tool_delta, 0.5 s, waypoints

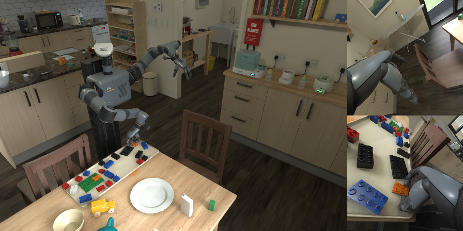R -301 1100 1390, 0 100 0, -85 0 -52, 15, tips 17 24 108, 26 66 109, 6 44 75, -13 40 67. L 60 674 1667, 1 100 0, -91 1 42, 96, tips 17 13 122, 29 -106 123, 6 -107 125, -18 -107 121. Base. Camera 1106, 0 52 85, 100 0 0

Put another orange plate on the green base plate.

R500500493500500500485t500504499i499494498m500500495r500500496 L500500500 B500500500
